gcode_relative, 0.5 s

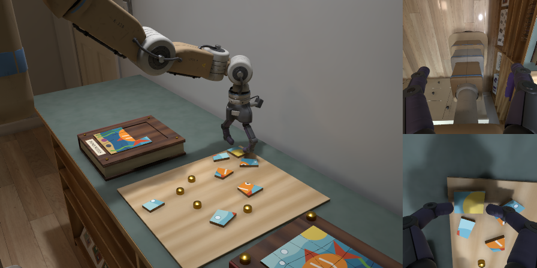R 43 -743 24, 0 0 -100, -100 -3 0, 46, tips 0 -32 130, 0 31 131. L 282 -31 330, 0 0 -100, 0 -100 0, 126, tips 0 75 146, 0 -74 147. Base. Camera -726 -132 551, 76 -48 -44, -55 -84 -3

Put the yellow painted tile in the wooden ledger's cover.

T1 G91 G1 X0.7 Y-0.1 Z-11.7 A0.4 B0.4 C0.5 S46.0
